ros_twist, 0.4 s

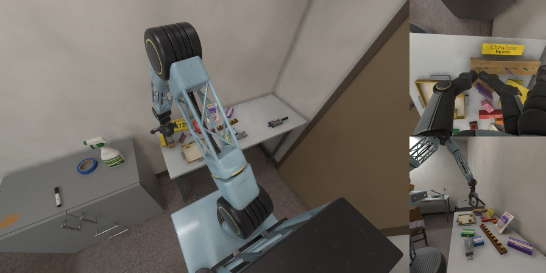R 688 105 84, 8 -1 -100, 100 -4 8, 0, tips 0 -12 176, 30 125 157, 0 12 179, -30 125 157. Camera 9 169 888, 57 -29 -77, -45 -89 0

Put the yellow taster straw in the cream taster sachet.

twist: {linear: {x: -0.007, y: -0.019, z: 0.095}, angular: {x: 0.00, y: 0.00, z: 0.00}}
gripper: {position: 0.000}
thumb: {thumb_x: 0.000, thumb_y: 0.007, thumb_z: -0.006}
index: {index_x: 0.000, index_y: -0.018, index_z: 0.016}
middle: {middle_x: 0.000, middle_y: -0.018, middle_z: -0.012}
ring: {ring_x: 0.000, ring_y: -0.018, ring_z: 0.015}
